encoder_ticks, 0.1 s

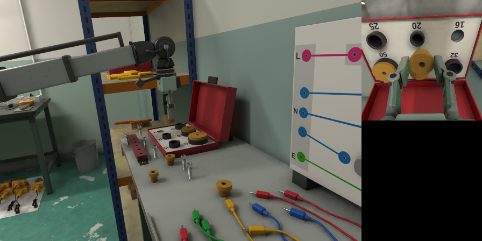R joints 3 98 170 172 0 -98 -2, 843 -41 105, 0 0 -100, 1 100 0, 40. Torso joints 524. Camera 611 -871 310, 30 92 -26, 94 -33 -8
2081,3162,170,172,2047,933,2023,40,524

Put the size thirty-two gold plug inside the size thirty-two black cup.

2033,3149,192,194,2050,948,2071,31,524
